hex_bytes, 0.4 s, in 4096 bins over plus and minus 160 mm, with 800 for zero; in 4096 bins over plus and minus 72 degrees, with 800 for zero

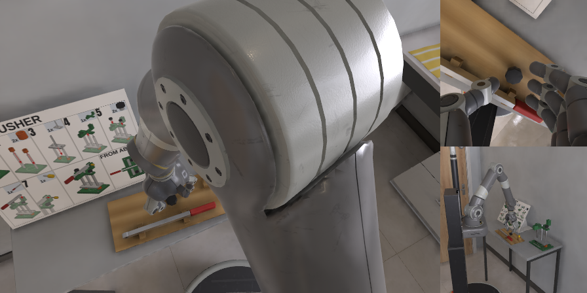R -96 729 244, 0 100 0, 61 0 79, 44, tips 0 -35 176, 30 32 178, 0 33 178, -30 32 178. Base. Camera 804, 6 87 49, 100 -7 0

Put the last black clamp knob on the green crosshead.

80380B98F800800800B65800800800800800800800800800800800800800800800
